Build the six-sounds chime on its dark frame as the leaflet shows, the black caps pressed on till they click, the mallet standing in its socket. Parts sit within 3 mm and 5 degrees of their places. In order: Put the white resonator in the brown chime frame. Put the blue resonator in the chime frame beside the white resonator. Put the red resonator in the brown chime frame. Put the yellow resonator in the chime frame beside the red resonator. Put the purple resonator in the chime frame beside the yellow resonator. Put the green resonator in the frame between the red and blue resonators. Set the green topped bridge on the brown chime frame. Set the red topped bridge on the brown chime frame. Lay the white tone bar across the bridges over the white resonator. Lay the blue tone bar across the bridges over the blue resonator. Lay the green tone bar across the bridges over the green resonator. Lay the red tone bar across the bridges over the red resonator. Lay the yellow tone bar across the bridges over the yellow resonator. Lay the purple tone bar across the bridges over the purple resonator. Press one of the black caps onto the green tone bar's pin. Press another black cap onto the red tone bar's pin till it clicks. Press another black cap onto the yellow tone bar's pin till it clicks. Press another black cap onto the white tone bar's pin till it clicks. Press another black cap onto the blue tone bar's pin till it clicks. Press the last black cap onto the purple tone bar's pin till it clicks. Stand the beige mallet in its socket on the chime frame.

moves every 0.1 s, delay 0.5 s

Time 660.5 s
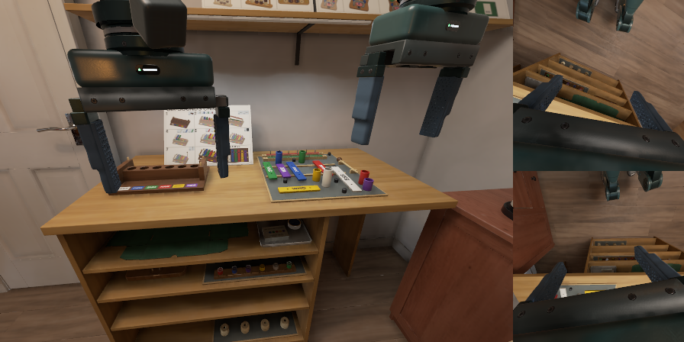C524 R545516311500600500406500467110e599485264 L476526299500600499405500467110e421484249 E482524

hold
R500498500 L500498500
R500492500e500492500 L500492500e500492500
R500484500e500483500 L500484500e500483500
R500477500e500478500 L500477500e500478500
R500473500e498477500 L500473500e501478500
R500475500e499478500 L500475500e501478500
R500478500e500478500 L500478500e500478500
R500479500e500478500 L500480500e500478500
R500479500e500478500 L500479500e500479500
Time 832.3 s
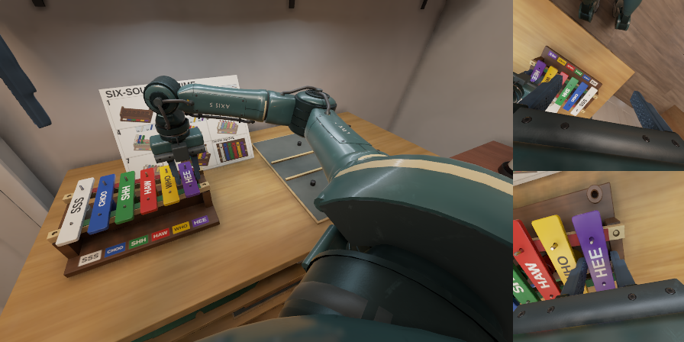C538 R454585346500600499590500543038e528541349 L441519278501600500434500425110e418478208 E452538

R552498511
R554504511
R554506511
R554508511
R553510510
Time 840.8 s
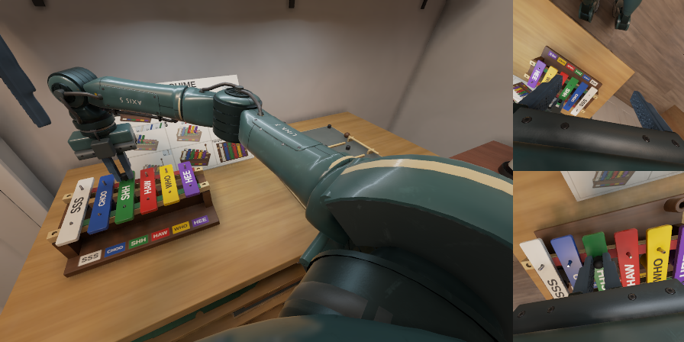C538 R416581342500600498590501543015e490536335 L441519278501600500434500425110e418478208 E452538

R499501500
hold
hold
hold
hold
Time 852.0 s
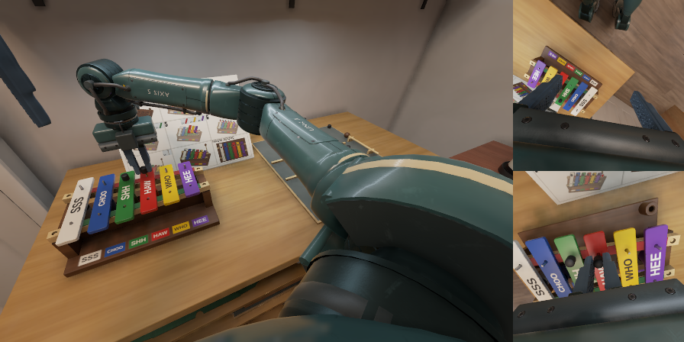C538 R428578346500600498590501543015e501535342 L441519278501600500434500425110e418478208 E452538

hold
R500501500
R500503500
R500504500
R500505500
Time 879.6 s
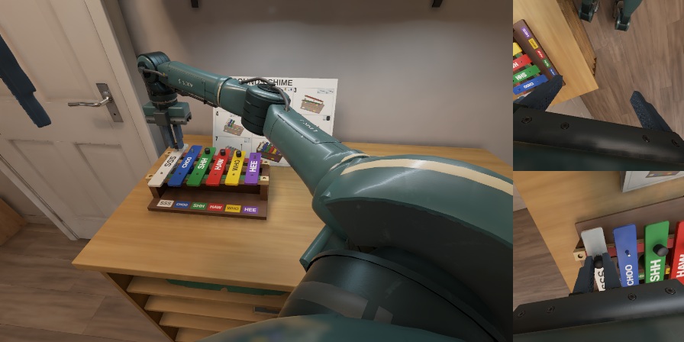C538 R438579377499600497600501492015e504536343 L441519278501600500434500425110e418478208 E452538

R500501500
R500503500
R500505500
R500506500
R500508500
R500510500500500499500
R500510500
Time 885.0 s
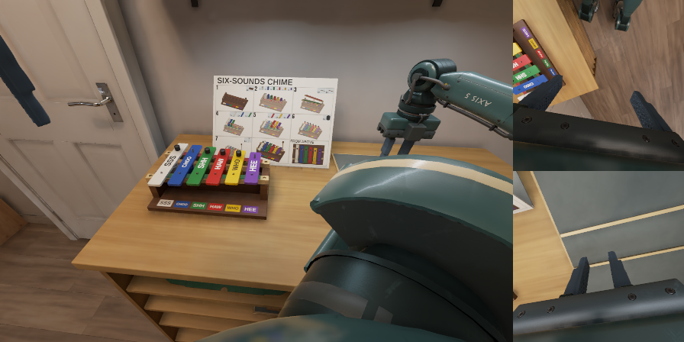C538 R594580360500600499600500492032e610534289 L441519278501600500434500425110e418478208 E452538

R554516493e499509506
R551518494
R546520495
R533521497
R519519499
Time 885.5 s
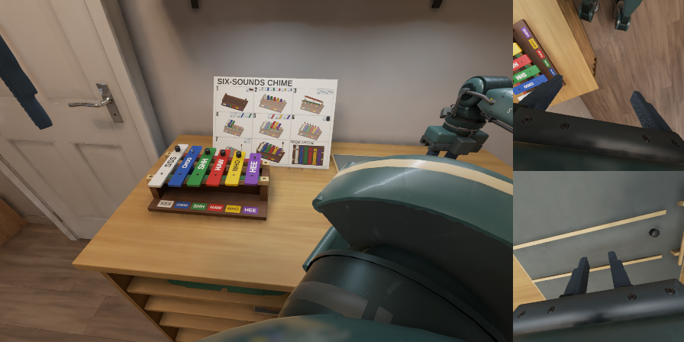C538 R623587358500600499600500492032e611535284 L441519278501600500434500425110e418478208 E452538

R508512500
hold
hold
hold
R499506501501500500500
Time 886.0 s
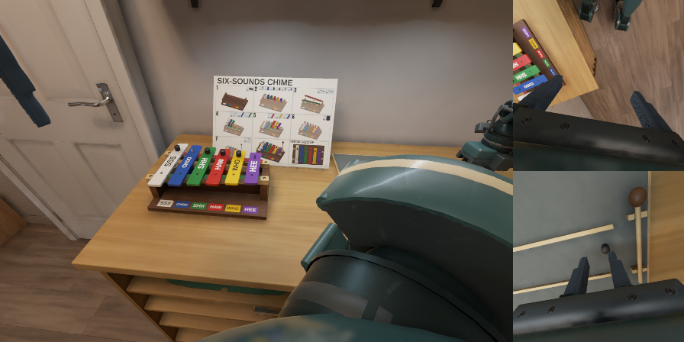C538 R648596355500600499600500492032e610539290 L441519278501600500434500425110e418478208 E452538

R499511502
R500513502
R500512501
R500507500
hold
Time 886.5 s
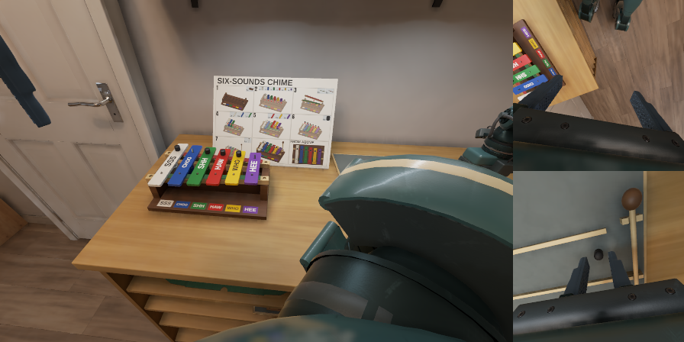C538 R650599355500600499600500492032e610541291 L441519278501600500434500425110e418478208 E452538

R500500500
R500500500501500500477
hold
hold
hold
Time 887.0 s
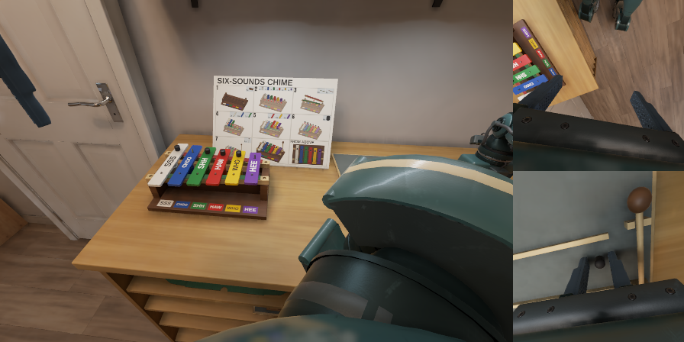C538 R650605355500600500600500492032e610543292 L441519278501600500434500425110e418478208 E452538

hold
hold
hold
hold
R498491500
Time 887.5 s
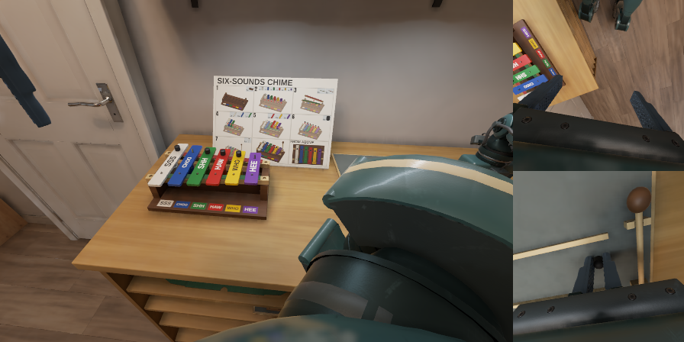C538 R650605355500600501600500492015e610543291 L441519278501600500434500425110e418478208 E452538

R493481501
R480474502e503489488
R466473504e504491485
R456475506e502491485
R451478506e502491491
R447481506e501493494
R446484507e500493497
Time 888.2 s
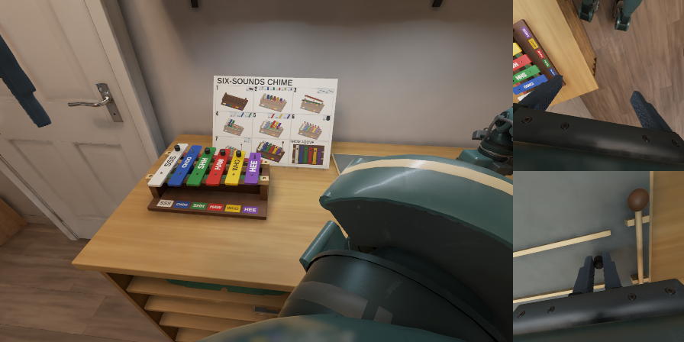C538 R647600355500600501600500492015e610541290 L441519278501600500434500425110e418478208 E452538

R446486507e499495502
R445487507e499497507 Le500499500
R445488507e498497512
R445489507e498498514
R445491507e496500520
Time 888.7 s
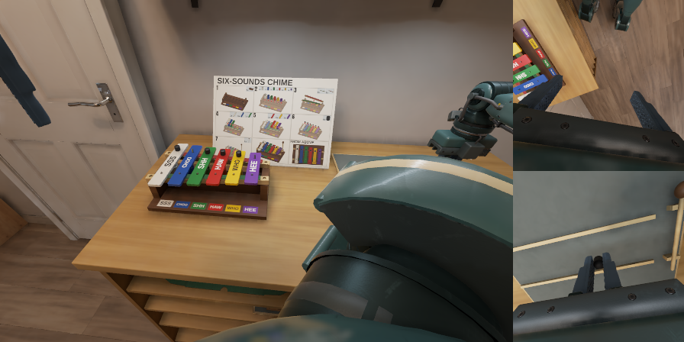C538 R623587358501600501600499492015e612536283 L441519278501600500434500425110e418478208 E452538

R444490508e495497522
R445492506e493499526
R445490507e492500528
R445492507
R444493507
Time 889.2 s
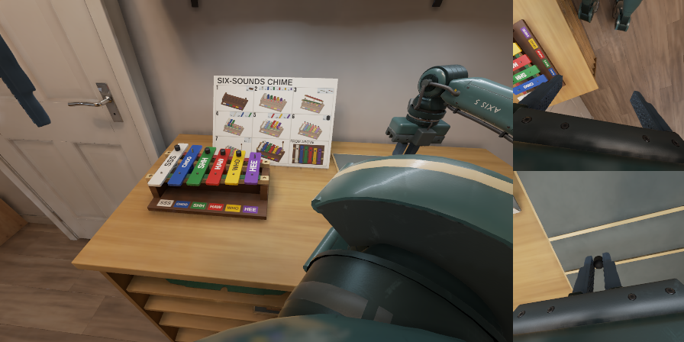C538 R594581361501600500600499492015e611535287 L441519278501600500434500425110e418478208 E452538

R444493506
R444493507
R445494507
R445495507
R444495507
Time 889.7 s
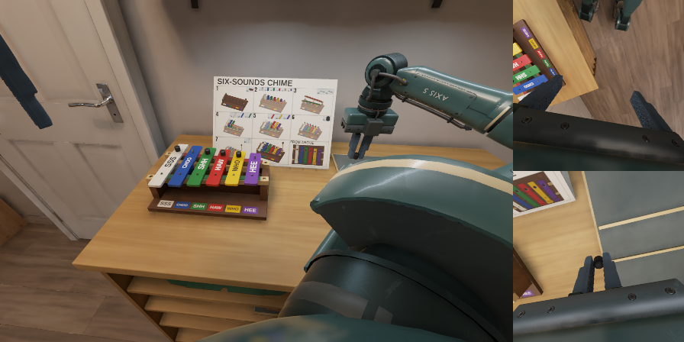C538 R564577364500600500600500492015e607534301 L441519278501600500434500425110e418478208 E452538

R444495507
R445495506
R445496506
R445497507500500500500
R444497507
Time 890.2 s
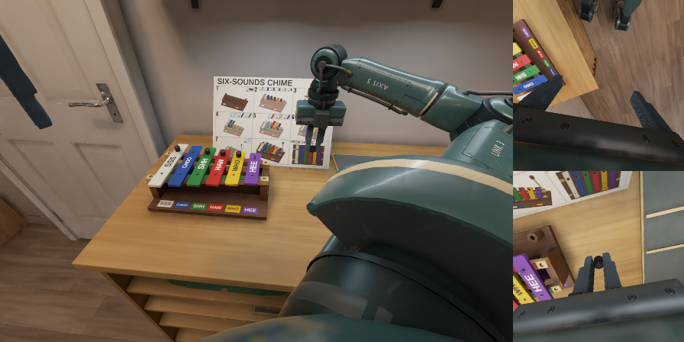C538 R535573367500600500600500492015e595535321 L441519278501600500434500425110e418478208 E452538

R444497507e451502523 Le500501500
R444498506
R444499506
R445501506e450494511 Le500500500
R445501507e449492507
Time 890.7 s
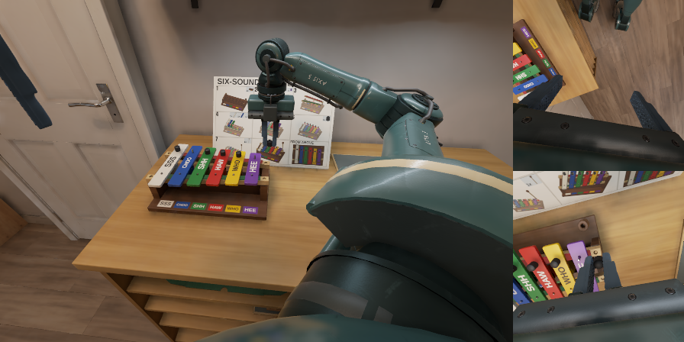C538 R505571370500600499600499492015e573540340 L441519278501600500434500425110e418478208 E452538

R445502507e448493503
R446506507
R451509506
R465514504
R479516503
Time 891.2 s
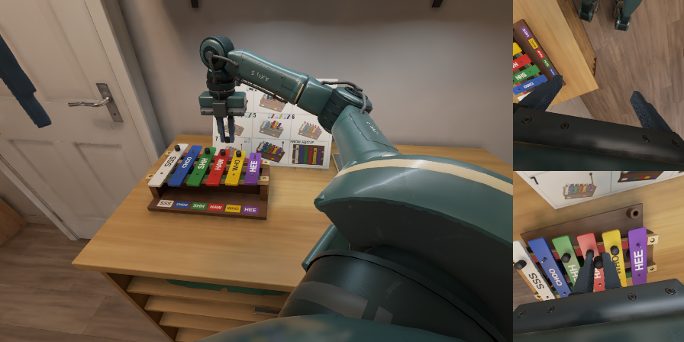C538 R475570372501600499600499492015e545539349 L441519278501600500434500425110e418478208 E452538

R491512502
hold
hold
hold
R501501501
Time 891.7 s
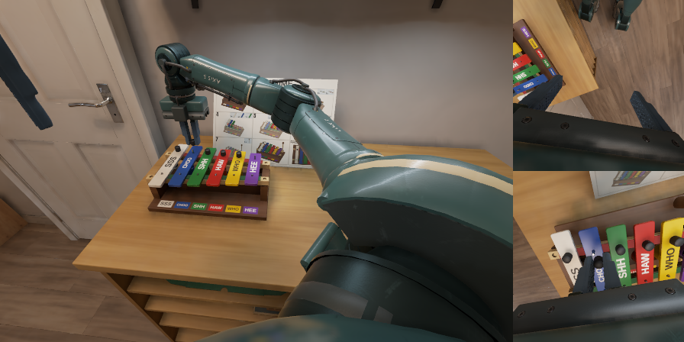C538 R451575375501600499600499492015e520538348 L441519278501600500434500425110e418478208 E452538

R500503501500500501500
R500505501
R500506500
R500506500
R500506500
R500505500
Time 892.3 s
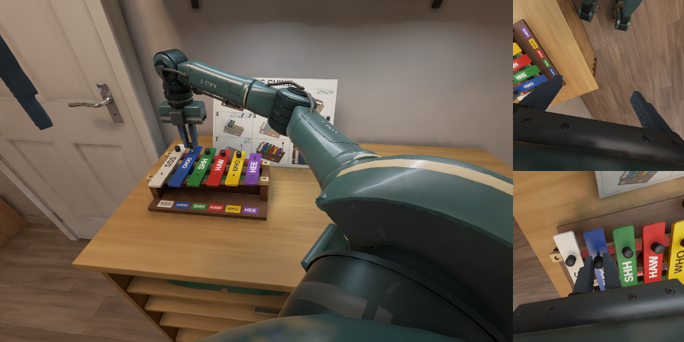C538 R450578375500600499600500492015e518539348 L441519278501600500434500425110e418478208 E452538

hold
R500500500
hold
hold
R500501500
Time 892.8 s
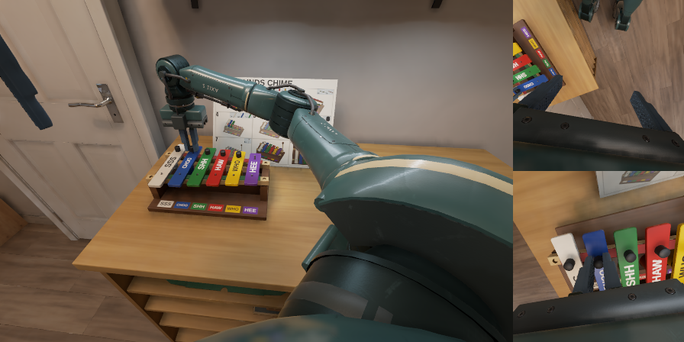C538 R450581375499600499600501492015e518540348 L441519278501600500434500425110e418478208 E452538

R500503500
R500505500
R500506500
R500508500
R500510500
R500510500
R500501501500500500500
R500501500
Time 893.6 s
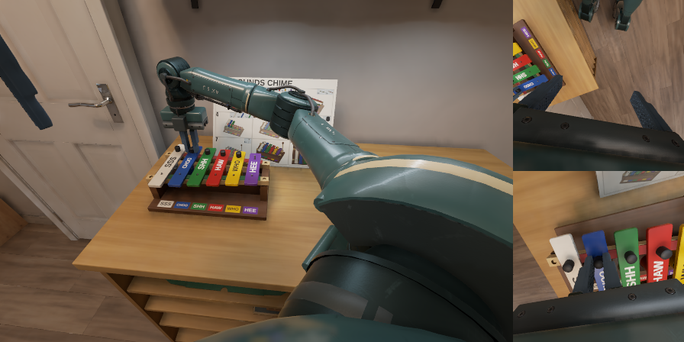C538 R450581375499600499600501492015e519541348 L441519278501600500434500425110e418478208 E452538

hold
R500501500500500500500
hold
hold
R500501500500500500510
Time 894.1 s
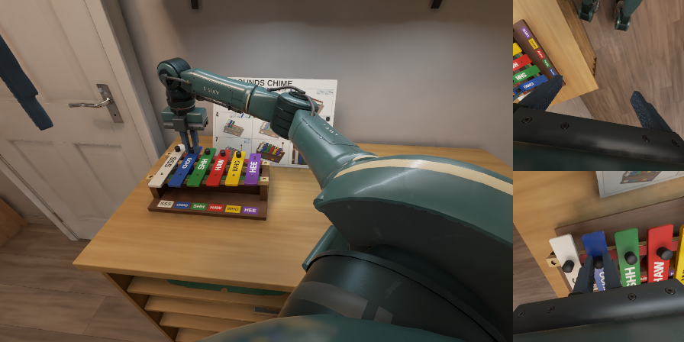C538 R450582375499600499600501492015e519541348 L441519278501600500434500425110e418478208 E452538

R500501500500500500509
hold
hold
hold
hold
R500490500
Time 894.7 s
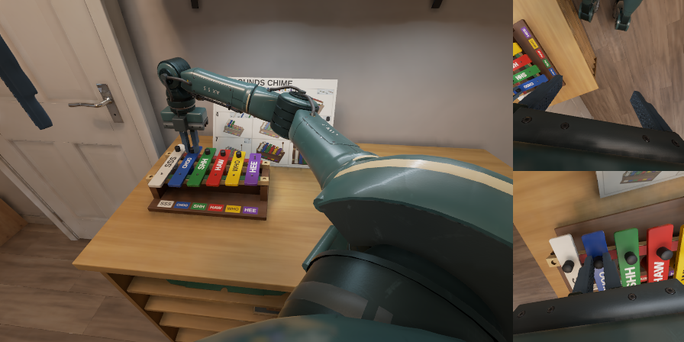C538 R450582375499600499600501492020e519541348 L441519278501600500434500425110e418478208 E452538

R500480500
R499475499
R500478499
R500487500
hold
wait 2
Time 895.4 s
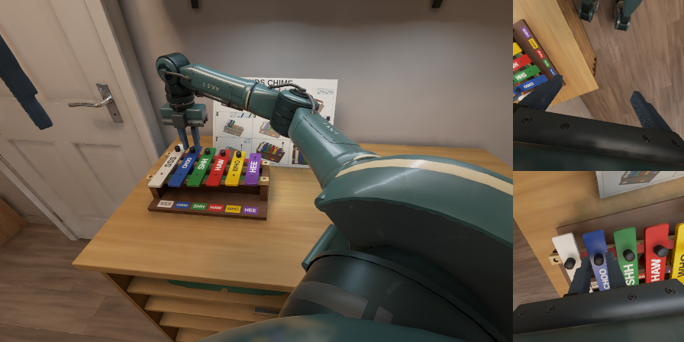C538 R450578375499600499600501492024e518539348 L441519278501600500434500425110e418478208 E452538

R500499500 B494497502
B485491506
B474484511
R502499500500500500500 B464478515
R501500500 B455473518
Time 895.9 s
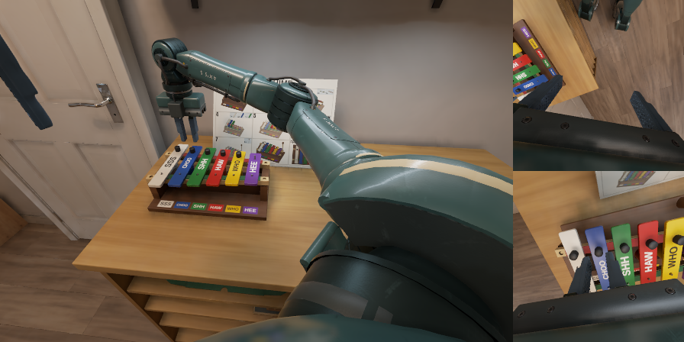C538 R450572375499600499600501492024e518537347 L441519278501600500434500425110e418478208 E452538

B449469521
B446467523
B444466523
B445466523
B447467522
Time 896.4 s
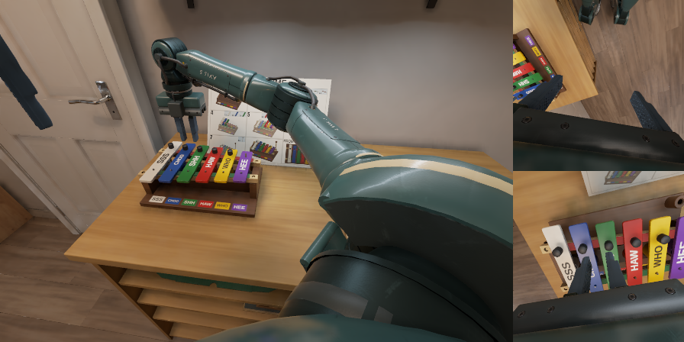C538 R450572375499600499600501492024e516537348 L441519278501600500434500425110e416478209 E452538

B452471520
B458475517
B467480514
B477486510
B488493506
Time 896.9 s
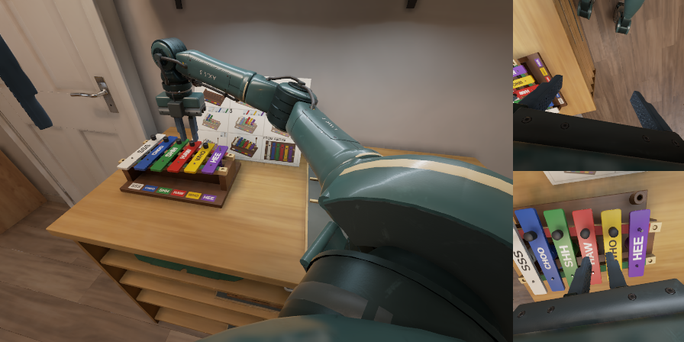C538 R450572375499600499600501492024e515537348 L441519278501600500434500425110e415478209 E452538

hold
hold
hold
hold
hold
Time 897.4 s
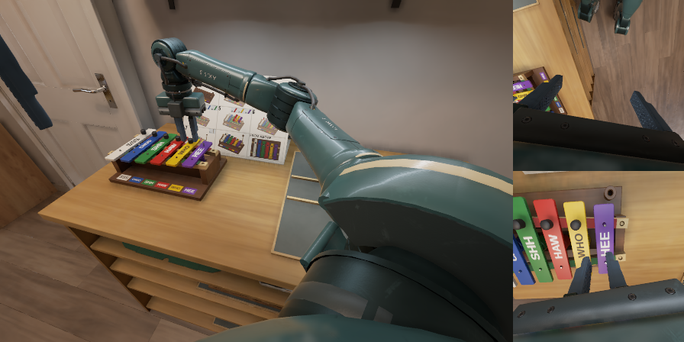C538 R450572375499600499600501492024e516537348 L441519278500600500434500425110e417478208 E452538

hold
hold
R511501500500500500508
R524502501500501500500
R538503502
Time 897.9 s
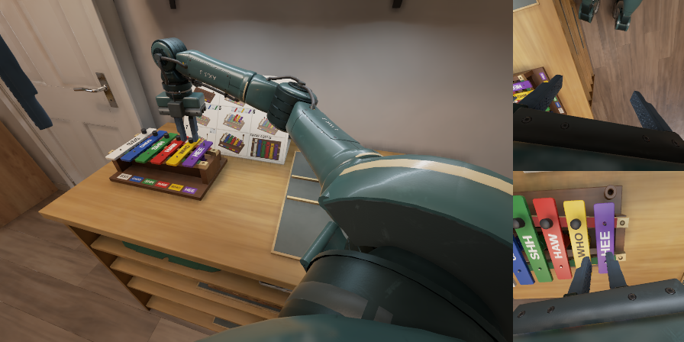C538 R450572375499600499600501492024e517537347 L441519278501600500434500425110e418478208 E452538

R546503502500501500500
R552504502500502500500
R553504502
R554504502499501499500
R554504502499501499500
R555504501499502500500
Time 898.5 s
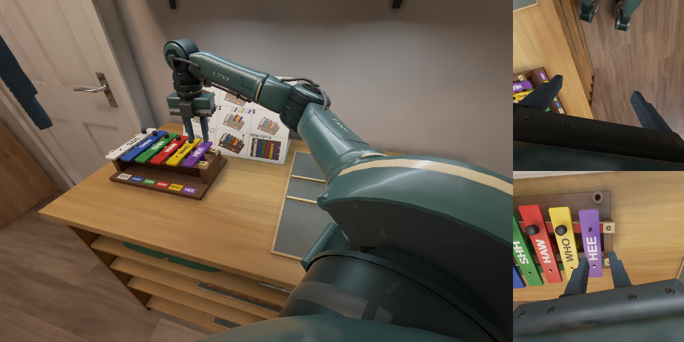C538 R459572376499600500600501492032e527538349 L441519278501600500434500425110e418478208 E452538

R555504502
R554504502500502500500
R554505502500502499500
R554505502
R554505502499501500500
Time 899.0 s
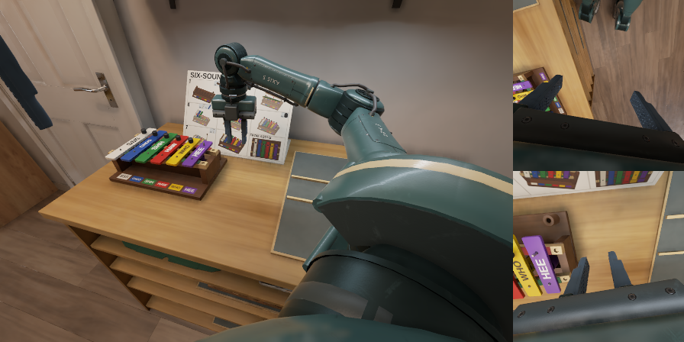C538 R487575377499600500599501489032e553540347 L441519278501600500434500425110e418478208 E452538

R554504502500502500500
R555505501
R554505501500501499500
R554505502499502499500e524497475
R554505502
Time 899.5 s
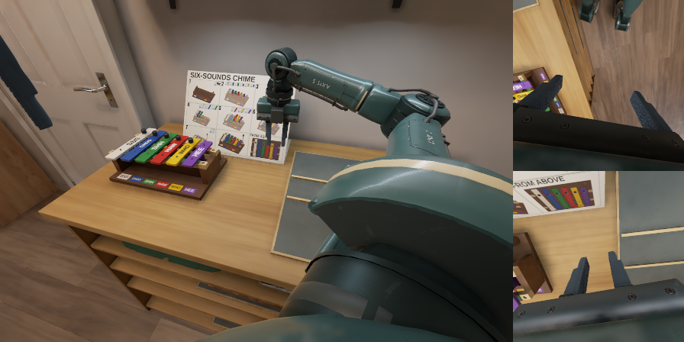C538 R516577379499600500599501486032e577539337 L441519278501600500434500425110e418478208 E452538

R555506502500502500500
R555506502
R554506502500501500500
R554507501500501500500
R554507501500502499500e509499484
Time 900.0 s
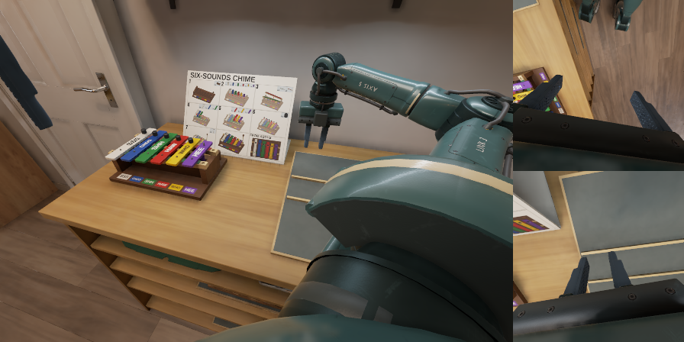C538 R545579380500600500599500483032e593536323 L441519278501600500434500425110e418478208 E452538

R554507502500502499500e506502489
R553508502e504502493
R553509502500502500500e503501494
R554509501e501500499
R553511502e499502501
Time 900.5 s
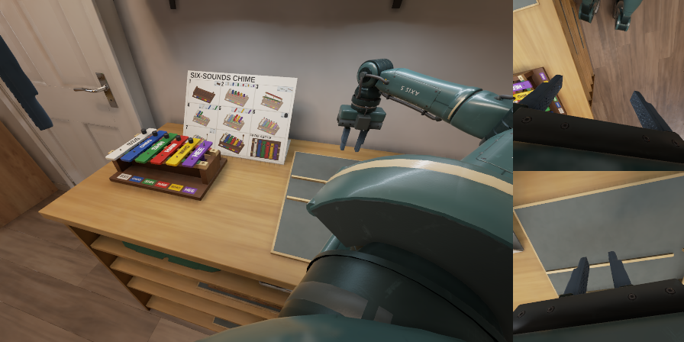C538 R574583381499600500598501481032e601534312 L441519278501600500434500425110e418478208 E452538

R552513501500501499500
R549515502500502499500
R545518502
R531519502501501499500
R517518501
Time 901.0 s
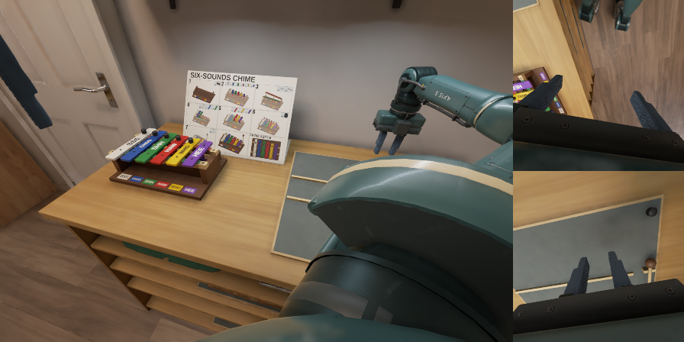C538 R602587383499600500597501478032e603534308 L441519278501600500434500425110e418478208 E452538

R507511501
hold
hold
R500500500
R500501501
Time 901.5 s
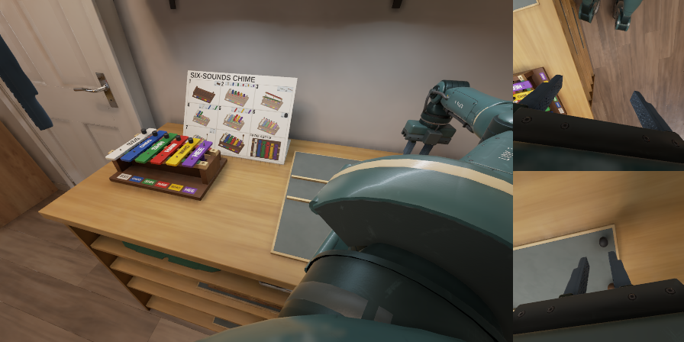C538 R626596384499600500597501475032e600537314 L441519278501600500434500425110e418478208 E452538

R502503504
R503505507
R502510506
R501513504
R501513502
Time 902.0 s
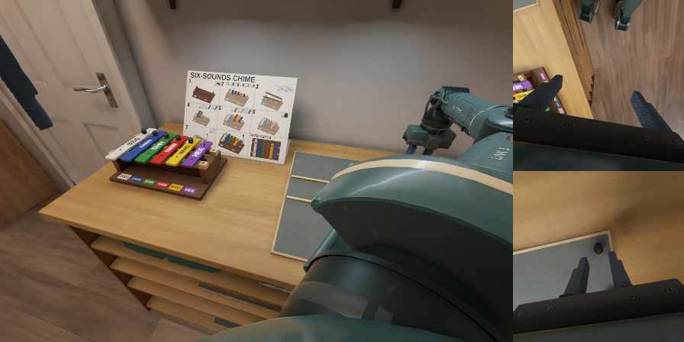C538 R628599384500600500597500475032e599538315 L441519278501600500434500425110e418478208 E452538

R501510501
R500506500
hold
hold
R500499500500500500476
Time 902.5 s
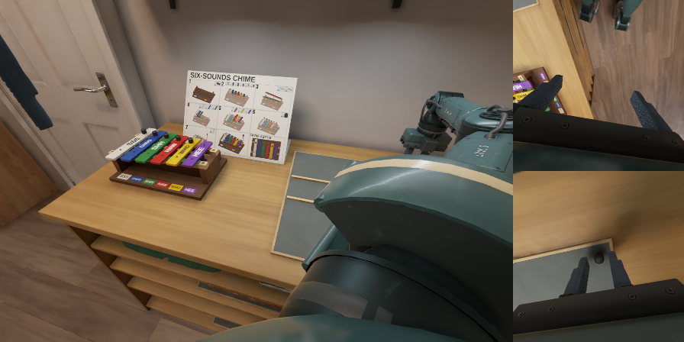C538 R629603387500600500597500475032e596540320 L441519278501600500434500425110e418478208 E452538

hold
R500500500
hold
hold
hold
hold
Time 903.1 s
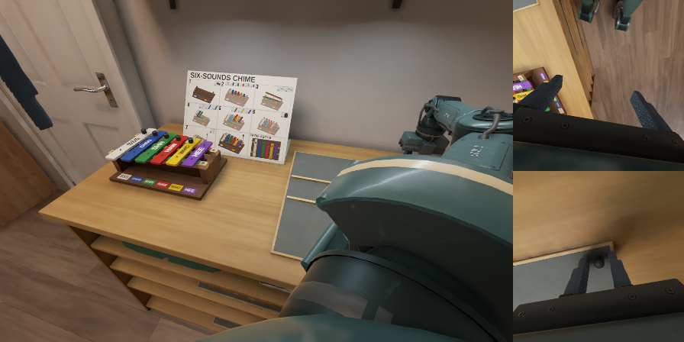C538 R629606387500600500597500475032e595540321 L441519278501600500434500425110e418478208 E452538

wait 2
R497492500
R493483500
R481476500
R467474500499500500500e512494483
R456475500e510496484
R451478501
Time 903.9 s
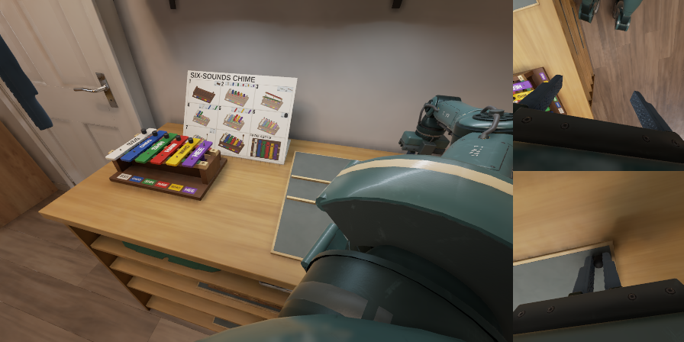C538 R629606387500600500597500475015e595540321 L441519278501600500434500425110e418478208 E452538

R449482501
R447484501
R446486501500500501500
R446487501
R446488501
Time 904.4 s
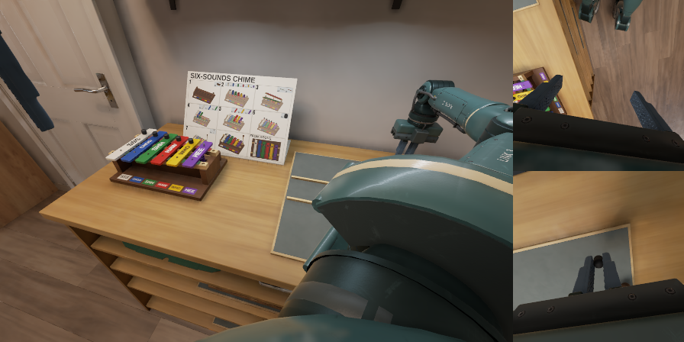C538 R616594387500600500597500475015e600537314 L441520278501600500434500425110e418478208 E452538

R446489500
R446490501e490506516
R445490501
R445490501
R446491501
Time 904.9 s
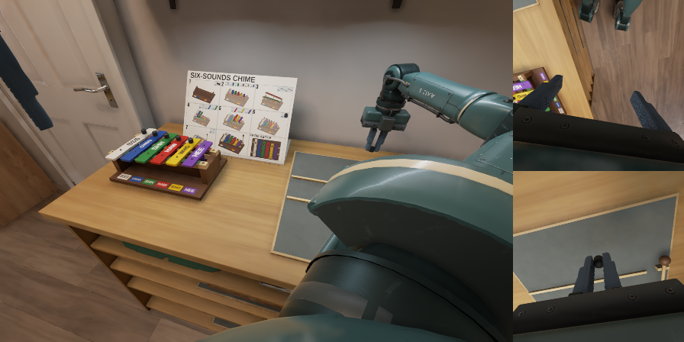C538 R589585387500600500597500475015e601535313 L441519278501600500434500425110e418478208 E452538

R446491501
R446492501
R445493501
R445493501
R445493501500500501500
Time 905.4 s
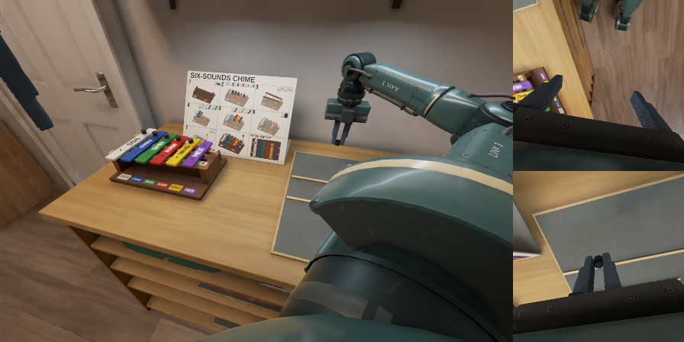C538 R562580386500600500597500475015e595536321 L441519278501600500434500425110e418478208 E452538

R446493500
R446494500
R445495501
R445496501
R445496501
